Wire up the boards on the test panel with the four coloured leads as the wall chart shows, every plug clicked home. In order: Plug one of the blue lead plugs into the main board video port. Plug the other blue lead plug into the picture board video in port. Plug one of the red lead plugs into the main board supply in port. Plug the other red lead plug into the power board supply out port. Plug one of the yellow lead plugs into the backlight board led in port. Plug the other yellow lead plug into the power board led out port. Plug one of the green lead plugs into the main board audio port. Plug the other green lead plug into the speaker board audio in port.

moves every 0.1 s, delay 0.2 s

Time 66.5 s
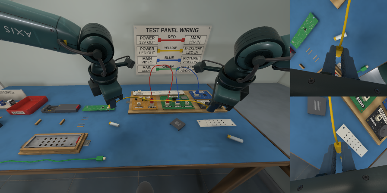C534 R560562323509595531546469583012e620510269 L471562326489595529552530420012e412489278 E500534

R490497514510511511500 L512497526511489490500
R490498514511511511500 L512499527511489489500
R488501515511510512500 L513503529512489489500
R487504515511510512500 L515506531512489489500
R487506515511511511500e496500507 L515507531511490489500
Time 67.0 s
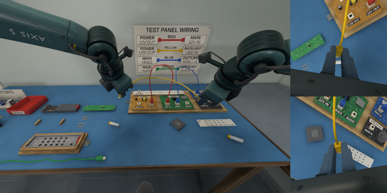C534 R554559331497587550571467562012e622512268 L478560342500587549575532442012e415489280 E500534

R487506516511511512500e495500509 L515508531511489489500e512513519
R487505516511511512500 L516508531512489489500e513516521
R488506515510510511500 L515509531512489490500
R488506515510510512500 L515509531512489490500
R488506515511511512500 L515508531512489489500
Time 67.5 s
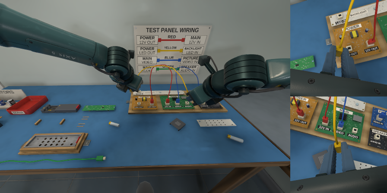C534 R547562340492573568588474539012e620513273 L487563359505574567591525466012e423493289 E500534

R488506515511511512500 L514509531511489489500
R488507515511511511500 L512510529511489489500
R492510512510511511500e487510520 L510517522511490490500
R495513508509510511500e490512517 L507524516511490491500
R498513504507507508500 L503524509508492493500
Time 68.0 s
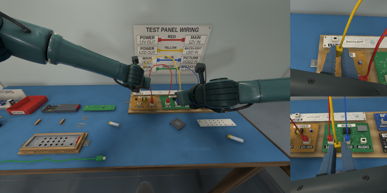C534 R541566348494556582598488516012e614517283 L494569376502557582599511490012e434503299 E500534

R499511501505505505500 L501518503505495495500
R499506500 L500510500e504506503
hold
L500500500501500500500
hold
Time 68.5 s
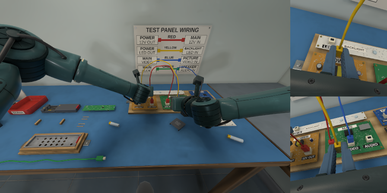C534 R539572351498546589600500502012e611523289 L496579380498546589600500503012e439513305 E500534

hold
hold
hold
hold
hold
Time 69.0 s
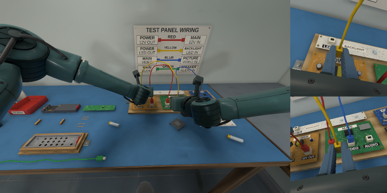C534 R539572351498546589600500503012e611523289 L496579380498546589600500503012e440513305 E500534

hold
hold
hold
L496500510
L493501521
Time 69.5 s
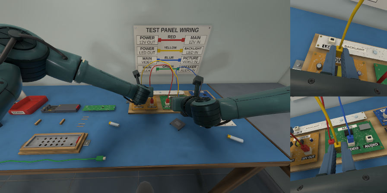C534 R539572351498546589600500503012e611523289 L496579380498546589600500503012e440513305 E500534

L491502528
L491503530e495518506
L493504523e494517505
R500500500 L496506515
L499507507500500500500
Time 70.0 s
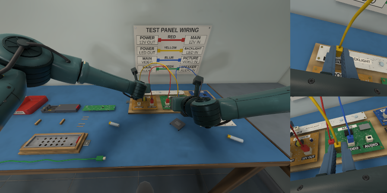C534 R539572351498546589600500502012e611523289 L493580391498546589600500503012e438518307 E500534

L501508502
L500510500
L500512500
L500512500
L500514500
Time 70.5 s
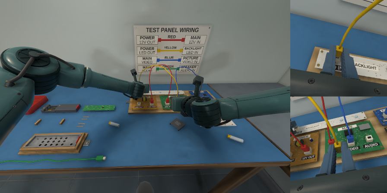C534 R539572351498546589600500503012e611523289 L492584395498546589600500503012e438523308 E500534

L500514500
hold
hold
hold
hold
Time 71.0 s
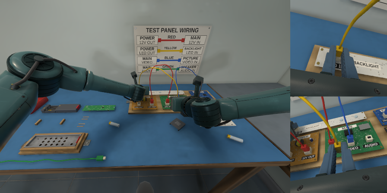C534 R539572351498546589600500503012e611523289 L492586395497544590600500503012e439525309 E500534

L500504500
L500500501
L500499500
hold
hold
hold
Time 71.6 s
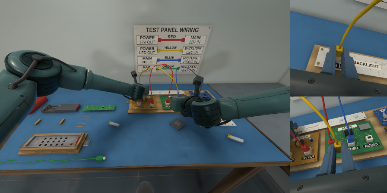C534 R539572351498546589600500503012e611523289 L492586395498546589600500503012e439525308 E500534

L500499500500500500514
hold
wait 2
L500500499
L500497494
L499494488
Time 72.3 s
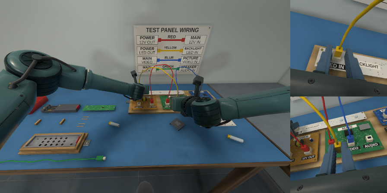C534 R539572351498546589600500503012e611523289 L492585395498546589600500503026e438524308 E500534

R496500500 L496489480e491483494
R491501499 L491486476
R478503499 L478487479
R465505499e465498526 L464489486
R455507498e454498530 L454491493e456494486
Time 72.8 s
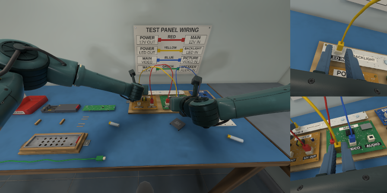C534 R537572350498546589600500503012e609523291 L490581387498546589600500502026e434518306 E500534

R450507498501500500500e448502529 L450492496e450501483
R447508498e446505526 L448492497e448508480
R448507498e446506520 L448492497e450510477
R449506497e448507515 L449492497e453513475
R453507497500500501500e452509511 L453493498e460513474
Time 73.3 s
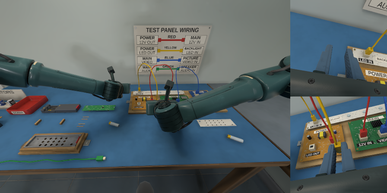C534 R513575349498545589600500502012e584524305 L466576382498546589600500503026e410517297 E500534

R464505499e465507506 L465496498e473509480
R477503499 L477496499e482507486
R489501499 L489497500e491505493
L496500500
hold
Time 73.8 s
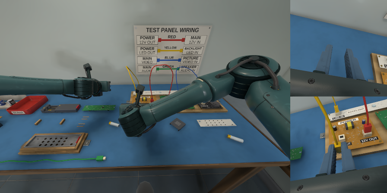C534 R492578348498545589600500502012e562527310 L445572381498546589600500502026e392522286 E500534

hold
hold
hold
hold
R503501511
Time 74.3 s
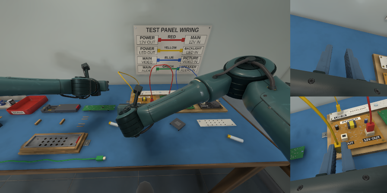C534 R491578348498545589600500502012e561527310 L444572381498546589600500503026e391523285 E500534

R505502522
R507503529
R507503530500500499500
R505504523
R502506514500500500500
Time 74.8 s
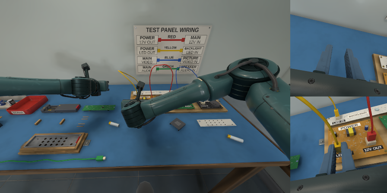C534 R493579358498546589600500502012e564528310 L444572381498546589600500503026e391523285 E500534

R501507507
R500508502
R500510500
R500512499e497504501
R501514501
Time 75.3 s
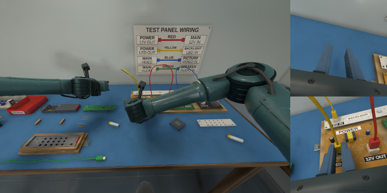C534 R494583363498545589600500502012e565531311 L444572381498546589600500503026e391523285 E500534

R501515501
R501514501
hold
hold
hold
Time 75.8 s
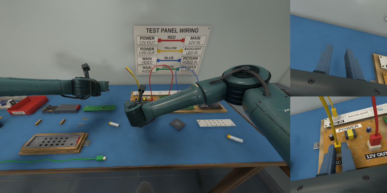C534 R494585364498543590600500502012e564533312 L444572381498546589600500503026e391523286 E500534

hold
R501505501
R501500501
R501499501
hold
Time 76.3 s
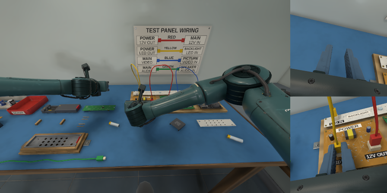C534 R494585363498544590600500502012e564533311 L444572381498546589600500503026e391523285 E500534

hold
hold
hold
hold
hold
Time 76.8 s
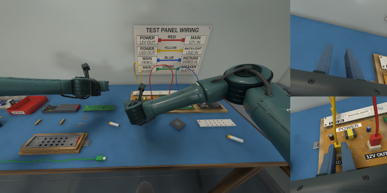C534 R494585363498546589600500502012e565532311 L444572381498546589600500503026e391523285 E500534

hold
hold
hold
hold
hold
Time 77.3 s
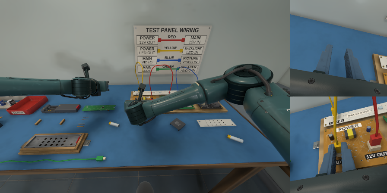C534 R494585363498546589600500502012e565532311 L444572381498546589600500503026e391523285 E500534

hold
hold
hold
hold
hold
